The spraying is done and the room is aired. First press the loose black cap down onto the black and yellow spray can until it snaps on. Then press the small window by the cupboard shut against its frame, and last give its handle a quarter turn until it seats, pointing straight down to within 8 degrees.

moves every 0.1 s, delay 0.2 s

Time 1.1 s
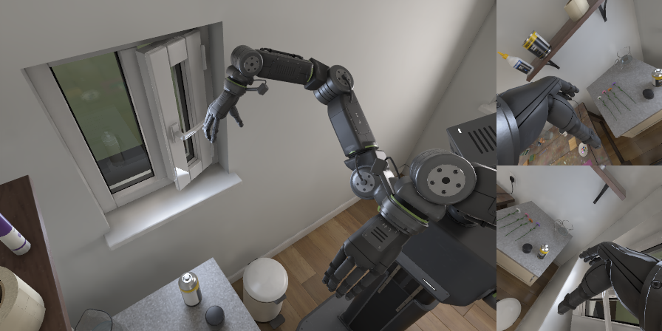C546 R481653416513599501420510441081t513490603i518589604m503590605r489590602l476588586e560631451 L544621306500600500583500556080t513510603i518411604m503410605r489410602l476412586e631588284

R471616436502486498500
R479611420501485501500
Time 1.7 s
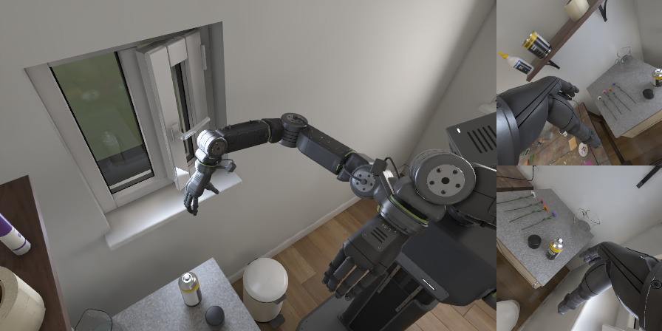C546 R468703388515599506434514426081t513490603i518589604m503590605r489590602l476588586e536673441 L543621306500600500583500556080t513510603i518411604m503410605r489410602l476412586e631588284

R519546399496485508500e485556445
R522533408495487509500e491548449
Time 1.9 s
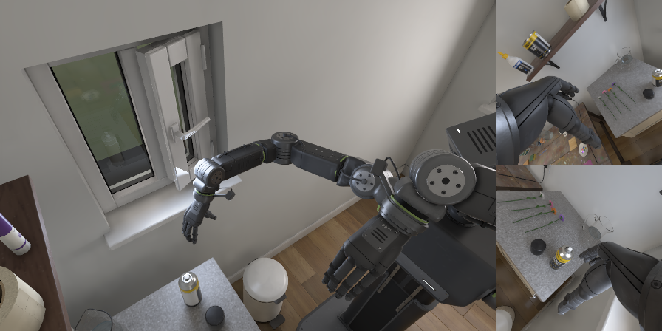C546 R468715371512599506441512420081t513490603i518589604m503590605r489590602l476588586e532683432 L543621306500600500583500556080t513510603i518411604m503410605r489410602l476412586e631588284

R522523421495489508500e495540454
R520514437495491507500e498530462
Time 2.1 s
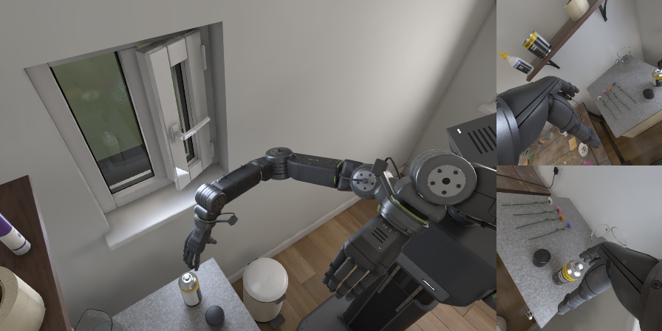C546 R471723355508600505448509415081t513490603i518589604m503590605r489590602l476588586e529692423 L544621305500600500583500556080t513510603i518411604m503410605r489410602l476412586e631588284

R516508455496494505500
R511504473
